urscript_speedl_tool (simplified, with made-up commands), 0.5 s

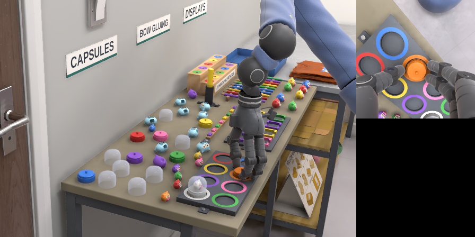R 202 635 1250, 0 100 -1, 37 -1 -93, 43, tips 0 -33 177, 15 32 178, -15 32 178. Base. Camera 1452, 2 37 93, 100 -5 0

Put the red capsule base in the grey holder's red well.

speedl(in_tool([-0.004, -0.005, -0.022, 0.00, 0.00, 0.00]), a=5)
rq_move(168)
set_thumb([0.000, -0.008, 0.000])
set_index([0.000, 0.007, 0.000])
set_middle([0.000, 0.009, 0.000])
set_base([0.000, 0.000, 0.000])
